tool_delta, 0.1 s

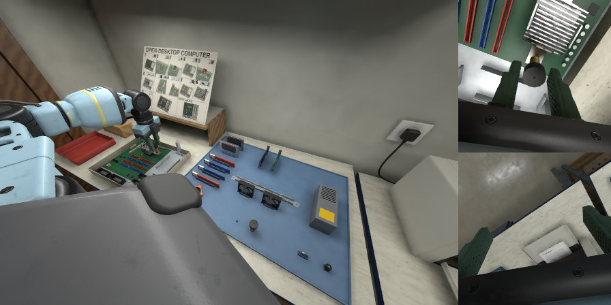R 402 109 -229, 0 100 0, -66 0 75, 110. L -337 433 543, -1 100 0, 26 1 97, 33. Base. Head 49 41. Camera 508, 0 66 75, 100 0 0

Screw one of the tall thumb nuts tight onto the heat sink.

R500500500 L500500500500500449500 B500500500 E499500
